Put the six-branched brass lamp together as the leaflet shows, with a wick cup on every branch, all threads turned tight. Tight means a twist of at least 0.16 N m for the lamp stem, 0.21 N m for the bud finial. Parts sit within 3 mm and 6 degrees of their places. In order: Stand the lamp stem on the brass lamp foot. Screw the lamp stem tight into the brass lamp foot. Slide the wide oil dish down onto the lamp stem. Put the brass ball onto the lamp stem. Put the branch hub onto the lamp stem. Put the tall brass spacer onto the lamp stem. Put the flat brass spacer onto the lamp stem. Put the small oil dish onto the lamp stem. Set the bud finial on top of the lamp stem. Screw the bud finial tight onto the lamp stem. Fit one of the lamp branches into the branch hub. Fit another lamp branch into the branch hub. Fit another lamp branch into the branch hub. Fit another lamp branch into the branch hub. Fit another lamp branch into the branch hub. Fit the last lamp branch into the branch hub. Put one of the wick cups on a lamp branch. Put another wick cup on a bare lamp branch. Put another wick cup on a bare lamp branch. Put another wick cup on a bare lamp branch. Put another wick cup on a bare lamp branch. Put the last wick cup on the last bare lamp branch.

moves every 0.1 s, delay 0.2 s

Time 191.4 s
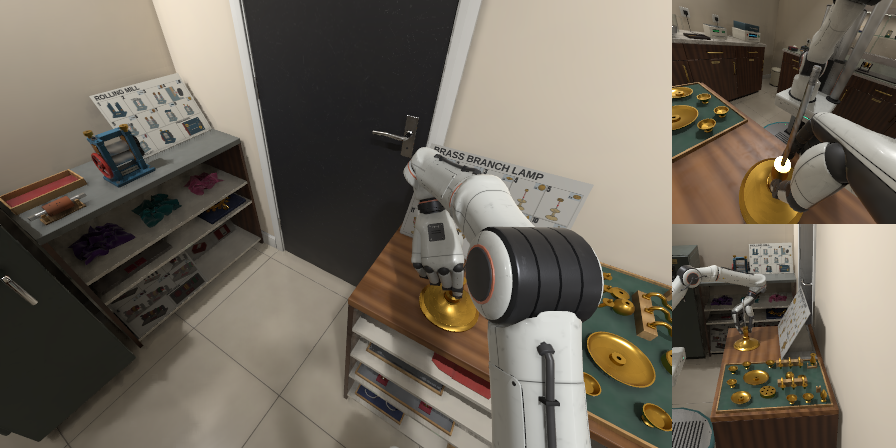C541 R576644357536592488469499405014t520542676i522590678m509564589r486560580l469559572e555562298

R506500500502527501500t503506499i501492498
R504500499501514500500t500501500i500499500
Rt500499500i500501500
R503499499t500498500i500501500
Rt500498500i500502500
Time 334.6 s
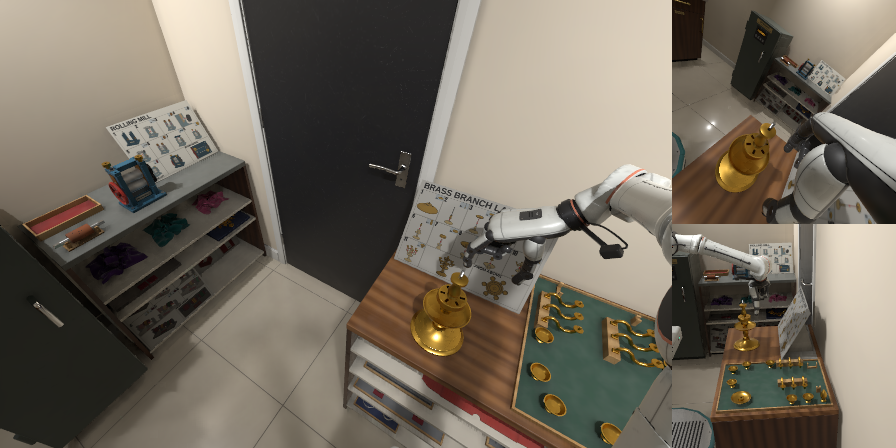C541 R601637362497600497412499547062t521510676i521625678m509562605r486557594l469555585e579545271

R544511470498510500500
R543511468498510500500
R540511466498510501500
R539510465498511501500
R537510464498511501500
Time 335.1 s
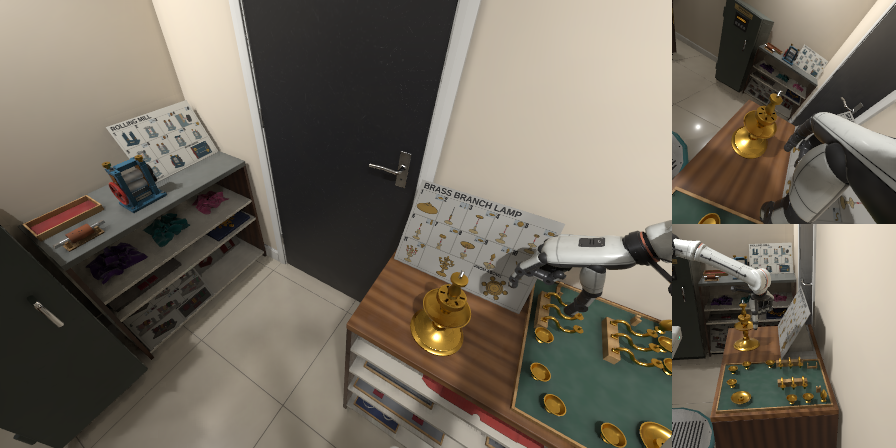C541 R626643348494600496422498562066t522506676i522626678m509562605r486557594l469555585e588547266

R537510462498511500500
R535511462499510500500
R535512461499510501500
R533514461498510501500
R533515460498510501500
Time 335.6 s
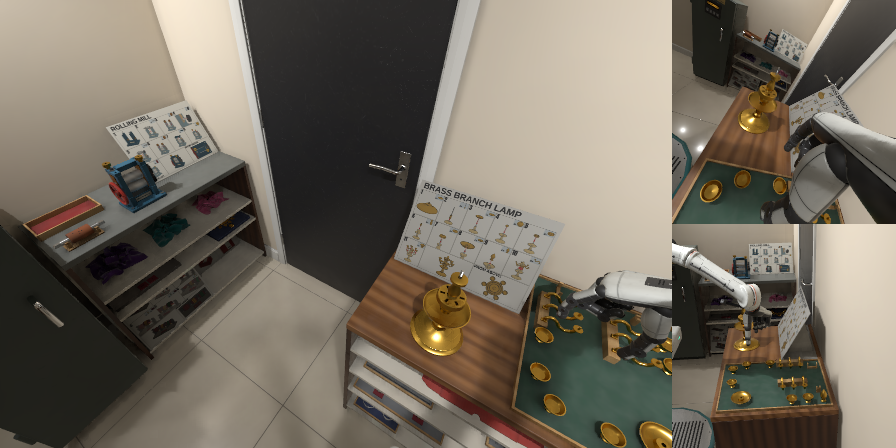C541 R647649328490599495437498577066t521506676i522626678m509562605r486557594l469555585e596548259

R532516460498510501500
R531519462499509501500
R531523463499509500500
R530526466499508500500
R527527471499507500500
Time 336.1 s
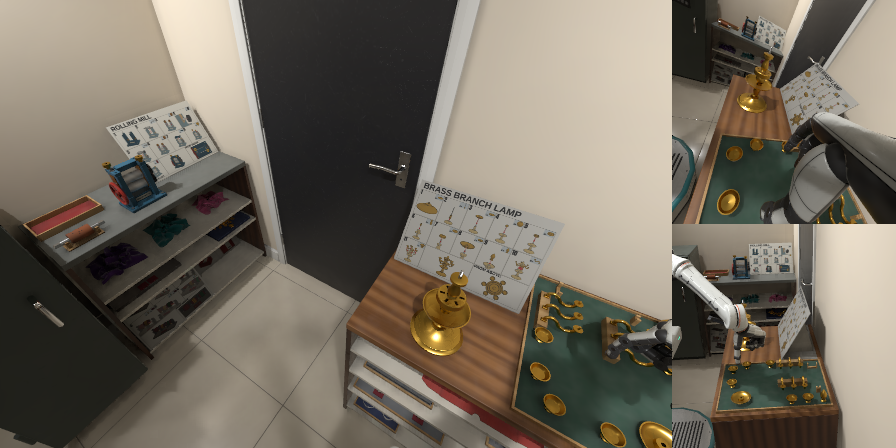C541 R665658307485599496453497588066t521506676i522626678m509562605r486557594l469555585e607553251

R525528475499506500500
R521527480499504500500
R517523485499503499500
R513518490499503499500
R509513493
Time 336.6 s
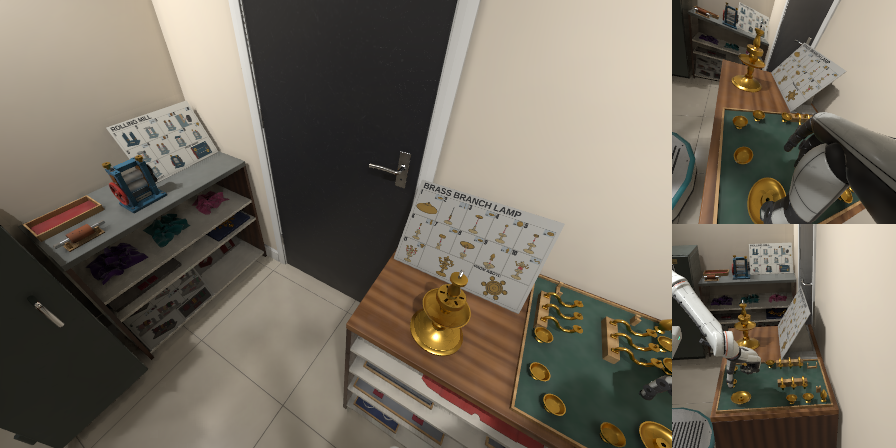C541 R680674292482598497464497593066t521506676i522626678m509562605r486557594l469555585e619564246

R504507496
R501502499
hold
R499499500
hold
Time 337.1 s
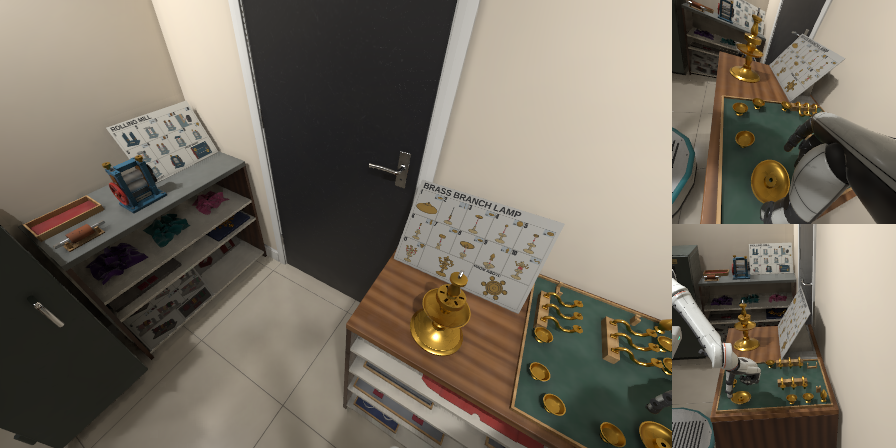C541 R685680288483598496467498594066t521506676i522626678m509562605r486557594l469555585e623569245

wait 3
R498499501
hold
hold
R498500500
R497506501
R496514502
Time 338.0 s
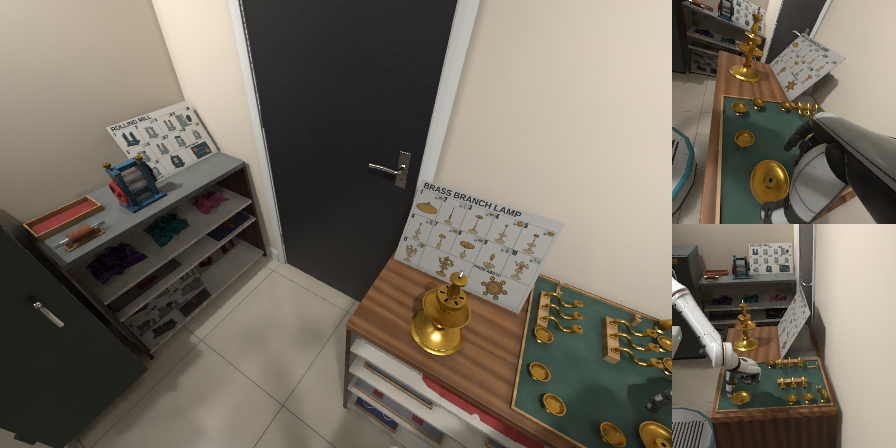C541 R685681289483598496467498594066t521506676i522626678m509562605r486557594l469555585e623569245

R496520501
R497521500
R498518500
R499514500
R499508500
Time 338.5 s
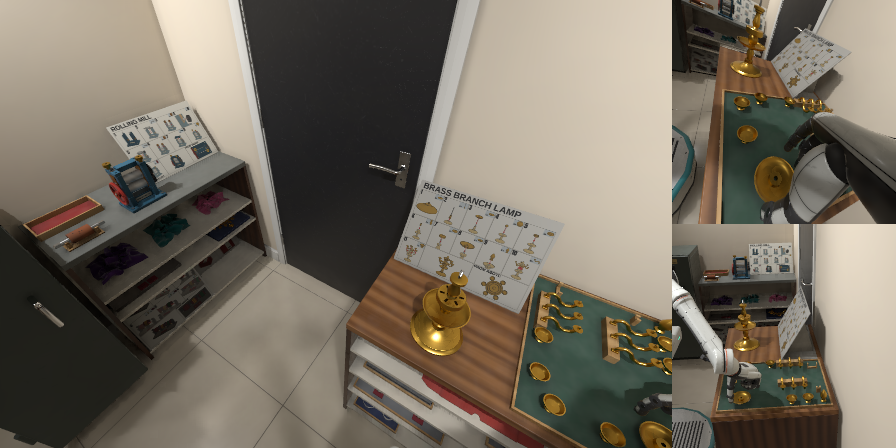C541 R683689289483598496467498594066t521506676i522626678m509562605r486557594l469555585e625572246

R499504499
hold
hold
R499500500t500499501
hold
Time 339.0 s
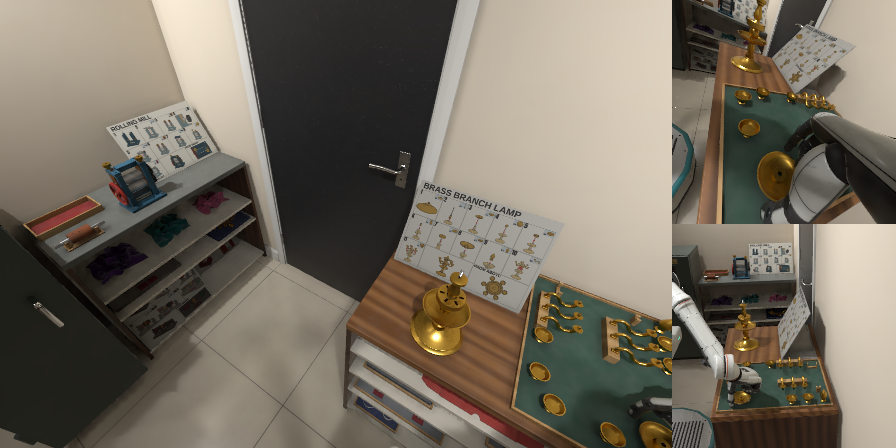C541 R684693289483598496467498594066t521507676i522626678m509562605r486557594l469555585e626574246

Rt500505500i500497500
R499499499t500504500i500494500
R499498500
Rt500505500i500494500
Ri500495500
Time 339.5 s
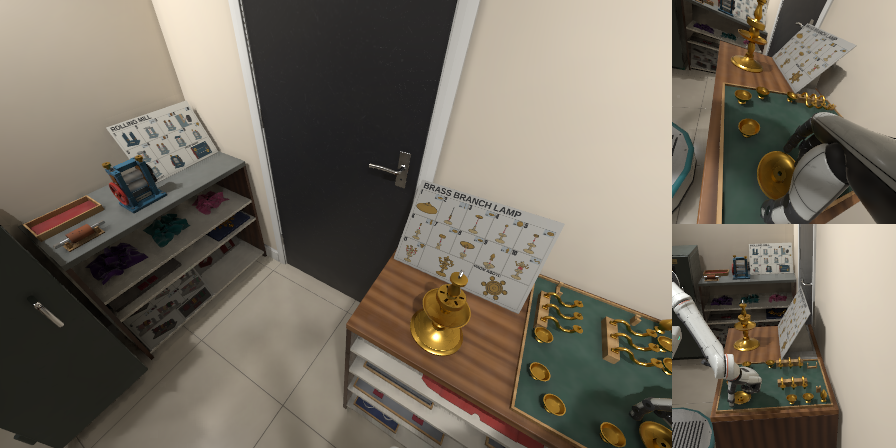C541 R684693289483599496467498594061t522509677i522622678m509562605r486557594l469555585e626574246

Rt500499500i500495500
Ri500495499
Rt500501500i500499500
R499499499t500507500i500496500m500500499r500500499l501500499
Rt500512500i500492500m500500495r500500496l501501496
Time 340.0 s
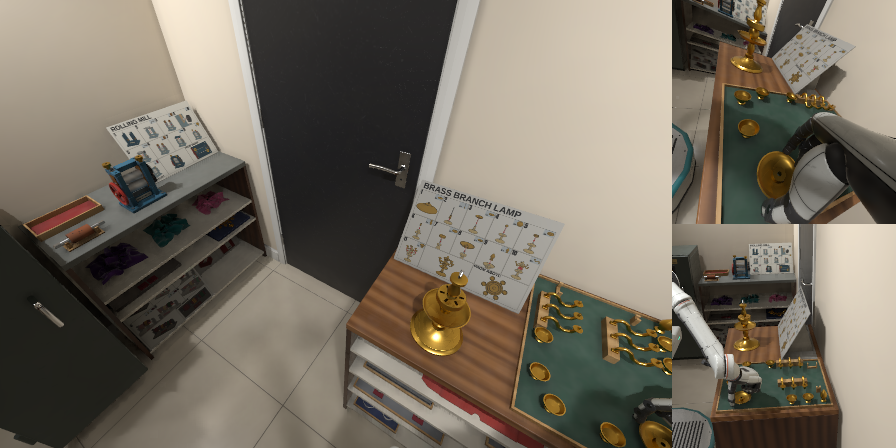C541 R684693289483598496467498594057t522510677i522615677m509562605r486557594l469555585e626574246

Rt500514499i501488499
Rm500500495r500500496l501501496
R498497500t500515499i501486499m500500496r500500496l501501496
R498494500m500500496r500500496
R499491500m500500496r499501496l500501497
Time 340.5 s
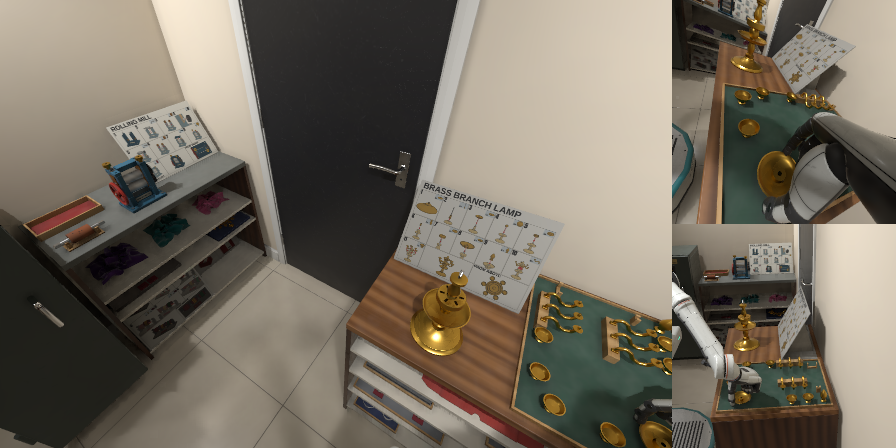C541 R684693289483598496467498594053t521514676i522615678m509562599r486557589l470556580e626574246

R499490500t501514499m500500496r499501496l500501497
R499492500m500500496r500501496l500501497
R499495499m500500496r500501496l500501497
hold
Rm500502498r499502498l500501498
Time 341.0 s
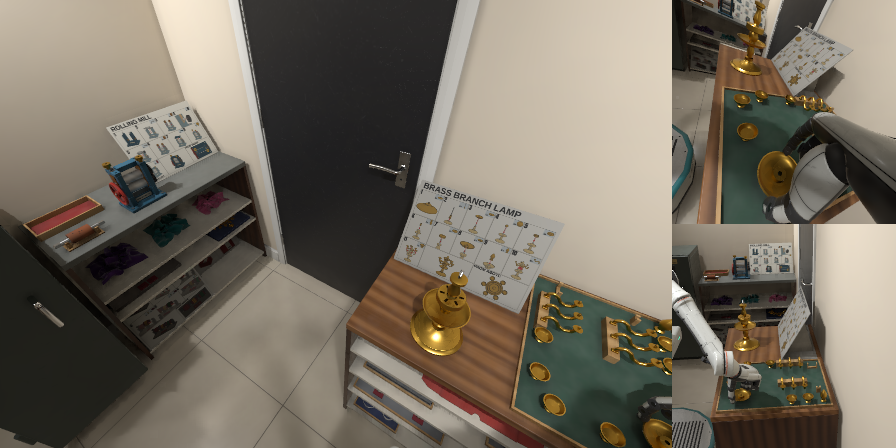C541 R684690289483599496467498594053t521514676i521615678m509562592r486558583l470558575e625573246

hold
hold
R498491501m500501499r500502499
R496482503
R490475509
R483473515500499500500
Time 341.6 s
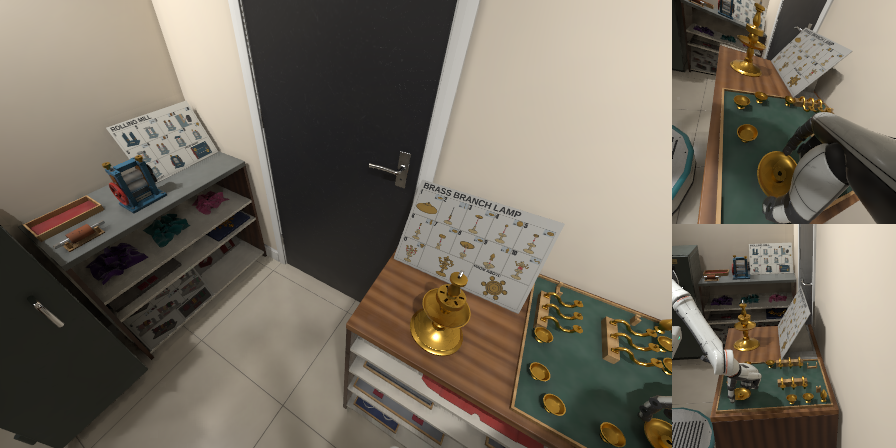C541 R683688289483598496467498594054t521514676i521615678m509564589r486561580l469560572e624572246

R475471523500497500500
R470471528500497500500
R466471532500497501500
R466473531500497501500
R466475531501496501500
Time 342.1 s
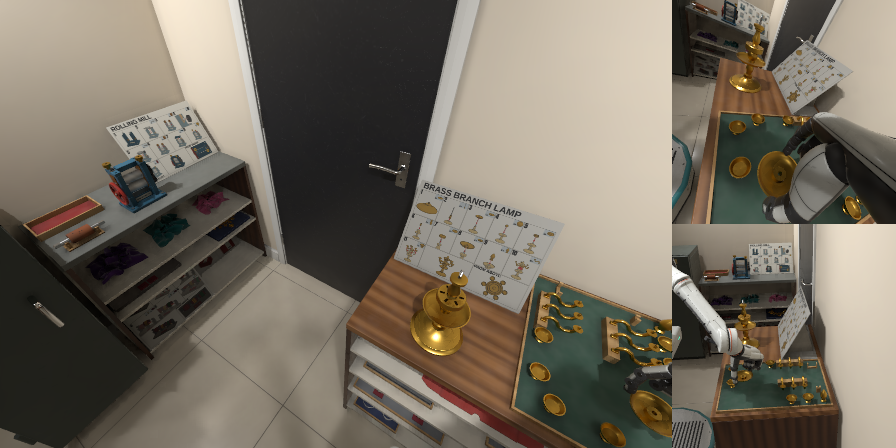C541 R672673301484599496464498593054t521514676i521615678m509565589r486561579l469560572e615561249

R465476532501496501500
R465477532500496501500
R464476532500496501500
R464477532501496501500
R464477532501495501500
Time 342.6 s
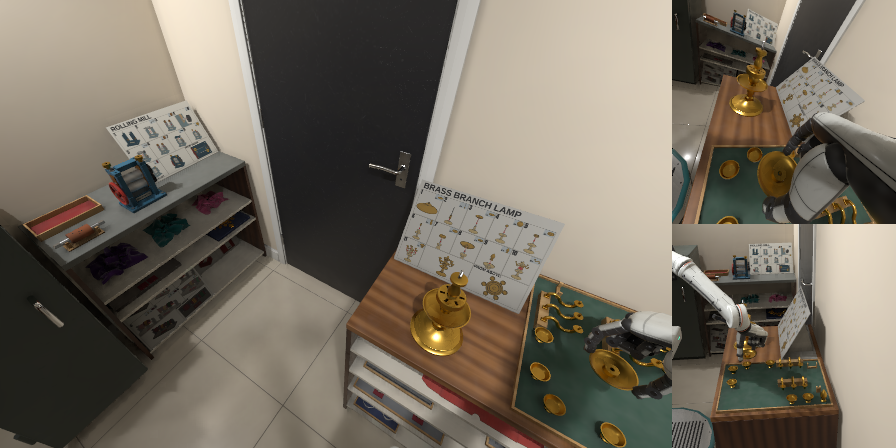C541 R653660318484599494457498590054t521514676i521615678m509565589r486561579l469560572e602551254

R464478531501495501500
R463478532501496500500
R464478531501496500500
R464478530501496501500
R464479530501496501500
